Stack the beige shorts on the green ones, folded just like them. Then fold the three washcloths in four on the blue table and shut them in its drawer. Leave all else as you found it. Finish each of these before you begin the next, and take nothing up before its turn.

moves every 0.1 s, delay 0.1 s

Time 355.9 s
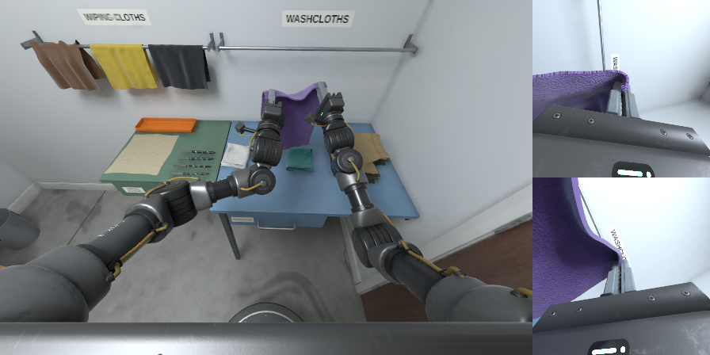C551 R546578415481463591514407465003e572626294 L505577399508470595519407469004e441605313 E500550

hold
hold
hold
hold
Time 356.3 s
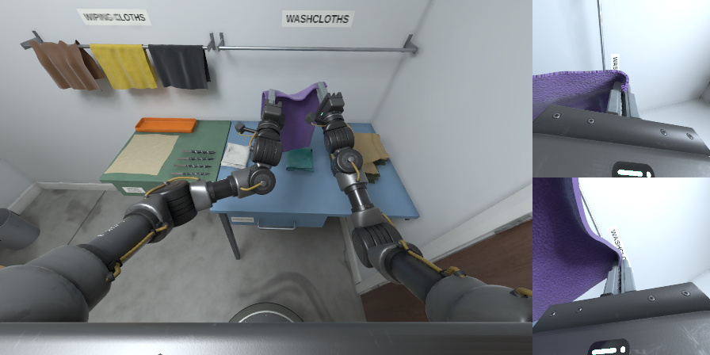C551 R546578415481463591514407465003e572626294 L505577399508470595519407469004e441605313 E500550

hold
hold
hold
hold
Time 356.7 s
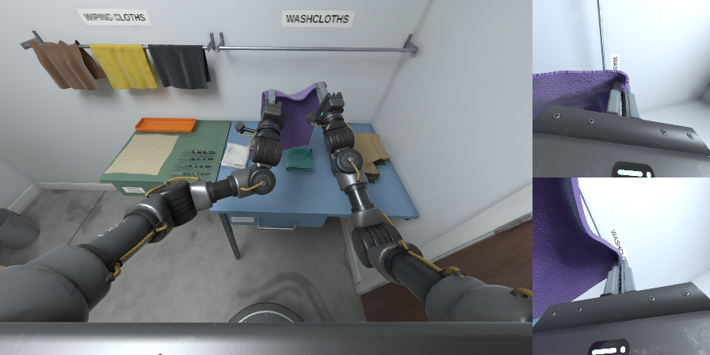C551 R546578415481463591514407465003e572626294 L505577399508470595519407469004e441605313 E500550

hold
hold
hold
hold
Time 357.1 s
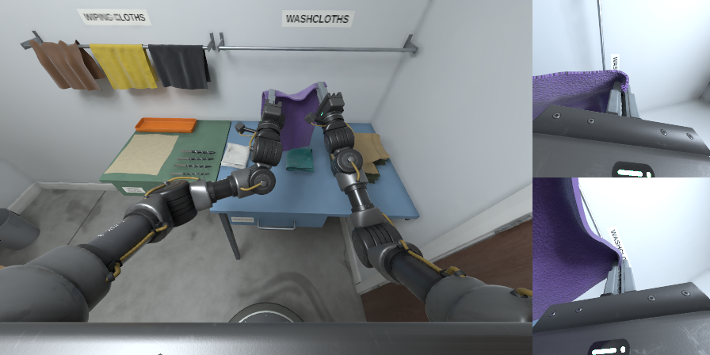C551 R546578415481463591514407465003e572626294 L505577399508470595519407469004e441605313 E500550

hold
hold
hold
hold
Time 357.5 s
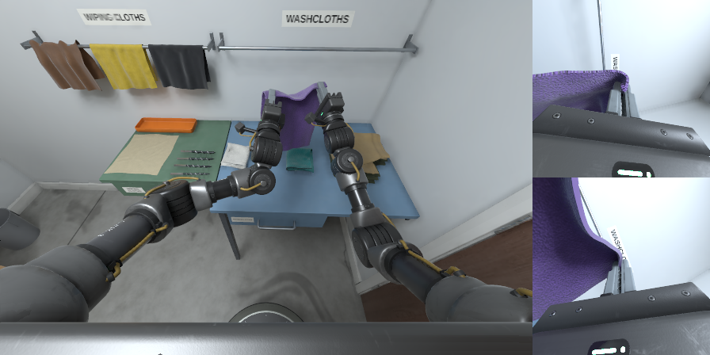C551 R546578415481463591514407465003e572626294 L505577399508470595519407469004e441605313 E500550

hold
hold
hold
hold
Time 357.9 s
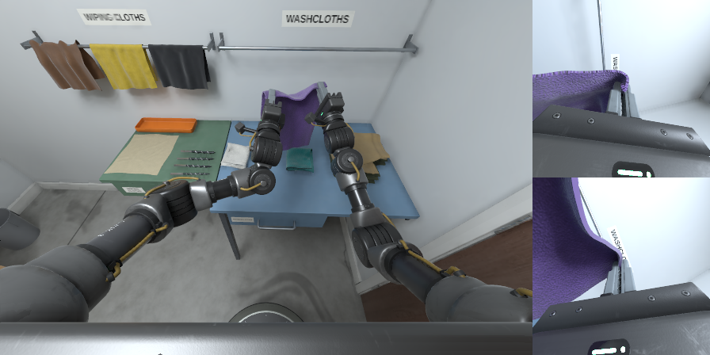C551 R546578415481463591514407465003e572626294 L505577399508470595519407469004e441605313 E500550

hold
hold
hold
hold
hold
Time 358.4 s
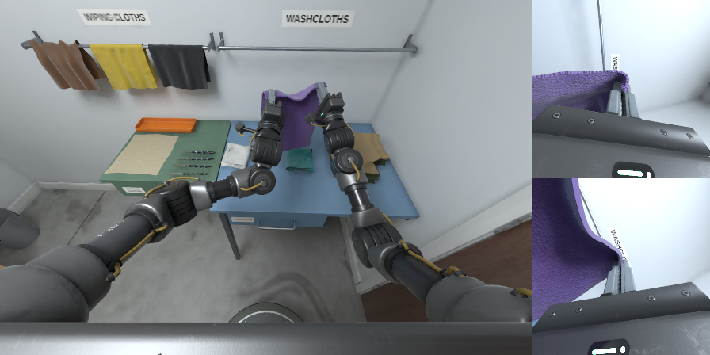C551 R546578415481463591514407465003e572626294 L505577399508470595519407469004e441605313 E500550

hold
hold
hold
hold
R502504494499501500500 L500504498499501499500
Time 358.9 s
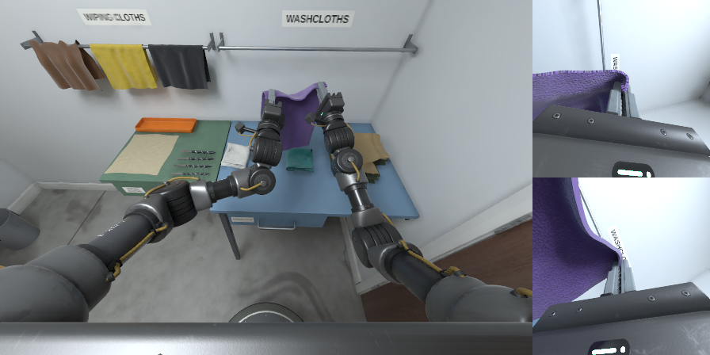C551 R546578415481463591514407465003e572626294 L505577399508470595519407469004e441605313 E500550

R504509488498501499500 L501510495497502499500
R507515479497502499500 L502517491495504498500
R509518474497503498500 L502521489494505498500
R509521470497504498500 L502524487493506497500
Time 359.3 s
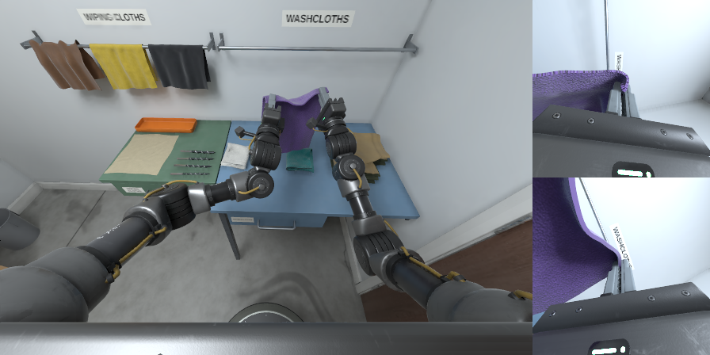C551 R547582409482466592513406467003e573629290 L505581397511473596516405472004e440607311 E500550

R510522469496504498500 L503525486492506497500
R509521469496503499500 L502524485492505497500
R509520469496503499500 L503523484492505497500
R508519468496504498500 L502522483492506497500
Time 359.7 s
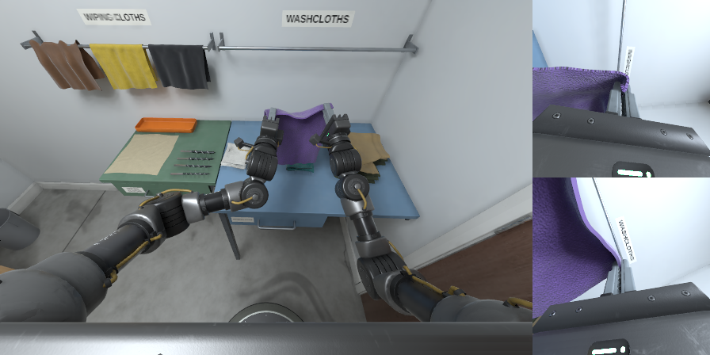C551 R551590398486471595509405472003e574636278 L506590392517482597511403480004e436612308 E500550

R508518467496504498500 L502521482492506497500e485508493
R506516466496504498500 L501519480492506498500
R505515466496503499500e503511467 L501516478492505498500
R502512465496503499500e500510467 L500513476493506498500
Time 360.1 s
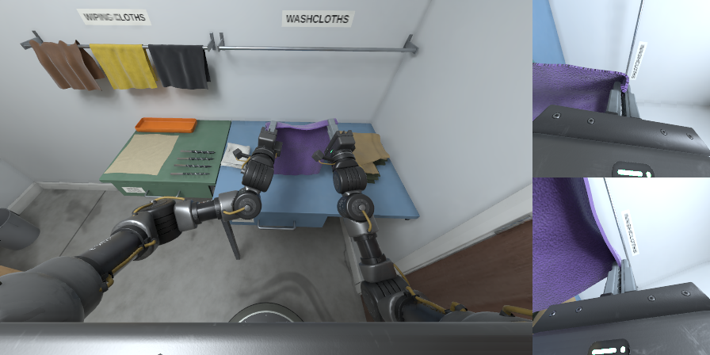C551 R554596385490476597505403477003e575642265 L507598385524491597506401490004e430615305 E500550

R501510464496504499500e497509467 L500510474493506498500
R499508463496504498500e492509466 L499509471493506498500
R499507462496504498500 L499506468493505498500
R499505463497503499500 L499506466493505499500
